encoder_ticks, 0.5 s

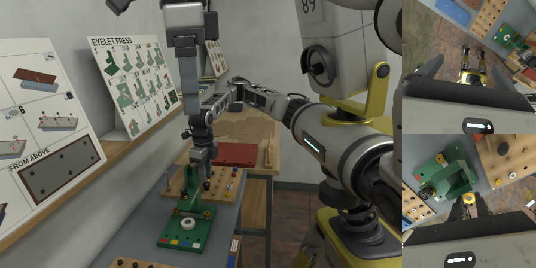R joints 110 62 -110 124 96 -83 93, 359 -238 984, 0 -1 -100, -54 -84 1, 27. L joints 161 18 -131 70 -27 109 -143, 376 147 1347, 0 0 -100, 0 -100 0, 110. Torso joints 425. Base. Camera 369 530 1429, -1 -94 -35, -100 4 -8
3303,2749,792,3464,3141,1102,3108,27,3881,2252,557,2840,1736,3283,417,110,425,0,0,2048

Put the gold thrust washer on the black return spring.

3271,2546,841,3261,3196,1108,3111,0,3881,2252,558,2841,1736,3283,418,110,426,0,0,2048
